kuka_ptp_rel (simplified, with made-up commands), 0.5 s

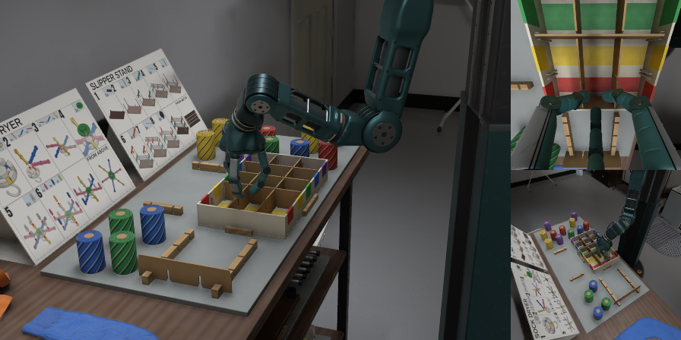R joints -14 4 114 -36 -97 -128, 424 23 99, 0 0 -100, -65 76 0, 23, tips 0 -20 153, 18 10 153, -17 10 153. Torso joints 718. Base. Camera 341 1418 729, 4 -92 -39, -100 -3 -2

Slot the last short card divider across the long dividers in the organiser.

PTP_REL {A1 -13.31, A2 12.49, A3 -17.32, A4 -4.11, A5 -3.28, A6 12.01}
